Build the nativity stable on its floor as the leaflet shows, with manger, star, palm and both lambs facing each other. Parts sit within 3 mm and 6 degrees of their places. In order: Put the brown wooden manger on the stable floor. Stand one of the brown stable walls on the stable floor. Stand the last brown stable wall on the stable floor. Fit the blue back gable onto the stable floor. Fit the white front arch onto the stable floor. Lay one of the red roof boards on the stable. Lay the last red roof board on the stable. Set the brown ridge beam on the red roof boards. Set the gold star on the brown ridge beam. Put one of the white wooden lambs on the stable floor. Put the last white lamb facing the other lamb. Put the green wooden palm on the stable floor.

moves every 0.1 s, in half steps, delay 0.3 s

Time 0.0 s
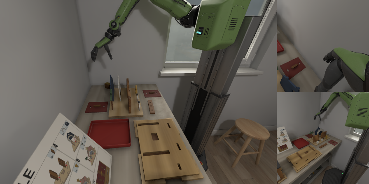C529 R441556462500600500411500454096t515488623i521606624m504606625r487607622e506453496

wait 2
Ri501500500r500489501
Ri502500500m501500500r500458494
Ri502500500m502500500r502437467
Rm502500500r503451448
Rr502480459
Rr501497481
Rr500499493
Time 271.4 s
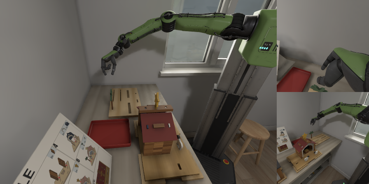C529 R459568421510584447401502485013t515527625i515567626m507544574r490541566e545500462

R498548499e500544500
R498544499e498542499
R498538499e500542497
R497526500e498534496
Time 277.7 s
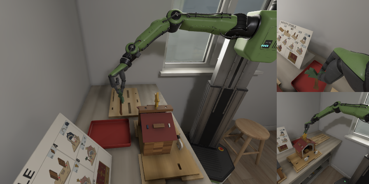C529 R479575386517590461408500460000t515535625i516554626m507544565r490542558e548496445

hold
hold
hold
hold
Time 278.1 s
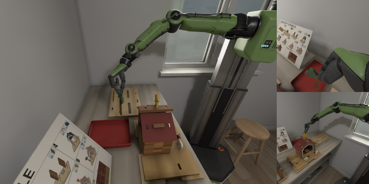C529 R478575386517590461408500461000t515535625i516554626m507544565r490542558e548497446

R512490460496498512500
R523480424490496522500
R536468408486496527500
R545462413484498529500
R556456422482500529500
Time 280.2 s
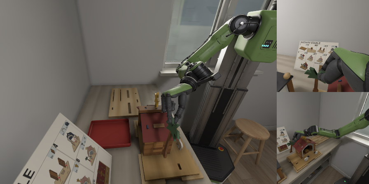C529 R534573328491580441402482490000t516535625i516555626m507544565r490542558e579564427

R530540498513502487500
R516520500508500493500
hold
hold
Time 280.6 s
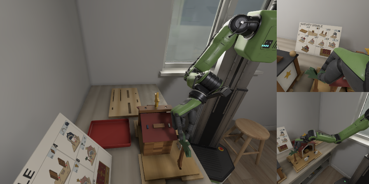C529 R545587326503588453400499491000t516535625i516555626m507544565r490542558e587568420

hold
R501488506496502502500
R500476510493502505500
R500472513492500507500t500508497i501491497
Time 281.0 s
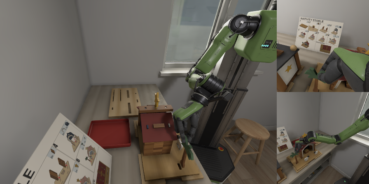C529 R546589326505589456400501491000t516535625i516555626m507544565r490542558e587568419

R501470511491500505500
R502470510491500505500
R504472511491498505500
R507472511492498507500
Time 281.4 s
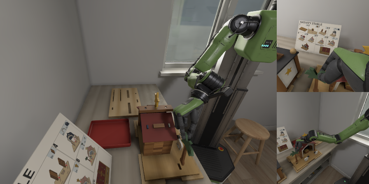C529 R546584328502587451400497492000t515535624i516554626m507544565r490542558e585568423

R507474511492498507500
R505482507495498503500
hold
hold
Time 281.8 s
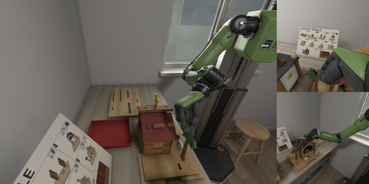C529 R547577330498584446401492491000t515535624i516554626m507544565r490542558e583567428

hold
R501500498
hold
R500510500e500512500
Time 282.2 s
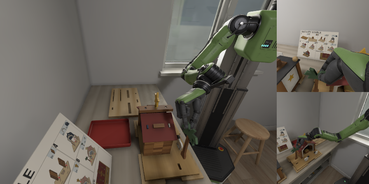C529 R547576331498583444401491491000t515535624i516554626m507544565r490542558e583567429

R500526500e500528500
R500542500e500540503
R500550500e502544504
R501550498e502544504
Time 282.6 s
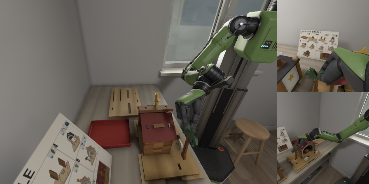C529 R547579331498583444401491491000t515535624i516554626m507544565r490542558e583570429

R503544500e502544501
R503530500e498540496
Re497524497
hold
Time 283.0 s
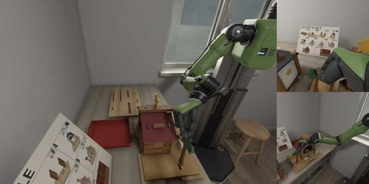C529 R547589331498583444401492490000t515535624i516554626m507544565r490542558e583579429

hold
hold
hold
R498490499500502500500
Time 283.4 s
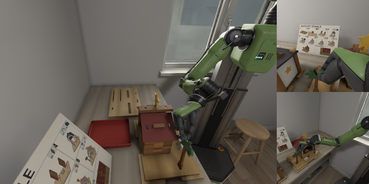C529 R547591330498583444401491491000t515535624i516554626m507544565r490542558e583582428

R498476499498504499500
R500468500498506499500
R500468500500506500500
R500470500500506500500
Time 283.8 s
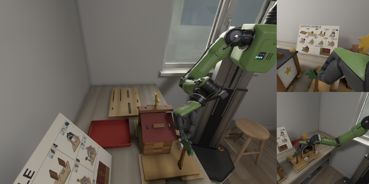C529 R547589330497583444401492492000t515535624i516554626m507544565r490542558e582582427

R500474500t502508498
R500482500500504500500
hold
hold
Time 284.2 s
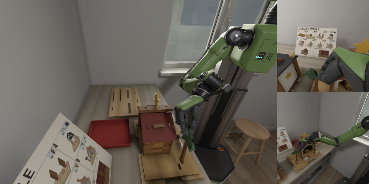C529 R547582330496583444400492496000t515535624i516554626m507544565r490542558e581580424

R500500500500500500500
R500502500
R500510500e500512500
R500526500e500528500
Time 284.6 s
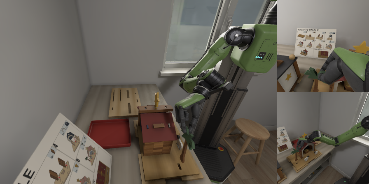C529 R547581331496583444400493497000t515535624i516554626m507544565r490542558e581580424

R500540500e500540500
R501542498e500542500
R501534498e500538497
R501518498e498522499
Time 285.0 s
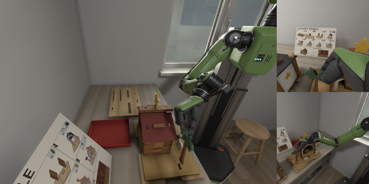C529 R547587331496583444400493497000t515535624i516554626m507544565r490542558e581585424

hold
hold
R502500501
hold
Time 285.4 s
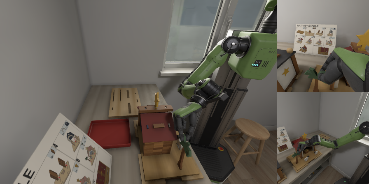C529 R547591330496583444400493497000t515535624i516554626m507544565r490542558e581590424

hold
R502502501500498503500
R504502501502494504500
R504502501
R502504501
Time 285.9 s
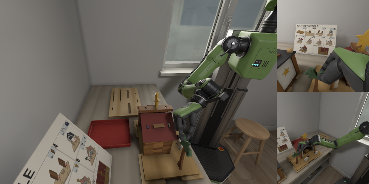C529 R547591330496583444400492497000t515535624i516554626m507544565r490542558e581590424

R500506500
R500506500
R500504500
R500502503499500502500
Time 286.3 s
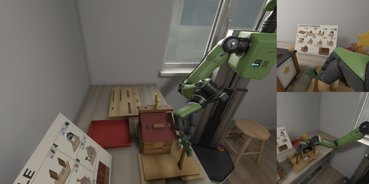C529 R547592331496583444401491494000t515535624i516554626m507544565r490542558e581590425

R498500499503500500500
R498500490508500499500
R497500485510500498500
R496502486510500498500
